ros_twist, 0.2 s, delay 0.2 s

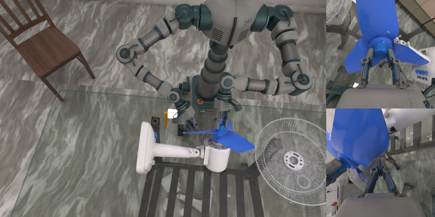R 534 -142 124, 66 56 -50, 0 -67 -75, 0. L 528 -39 204, 68 0 -73, 34 -88 32, 34. Base. Camera 939 -269 1204, -44 -5 -90, -5 100 -2

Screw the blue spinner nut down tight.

right_twist: {linear: {x: 0.000, y: 0.000, z: 0.000}, angular: {x: 0.00, y: 0.00, z: 0.00}}
right_gripper: {position: 0.000}
left_twist: {linear: {x: -0.002, y: -0.006, z: 0.001}, angular: {x: 0.82, y: -0.03, z: -0.87}}
left_gripper: {position: 0.024}
cmd_vel: {linear: {x: 0.000, y: 0.000}, angular: {z: 0.00}}
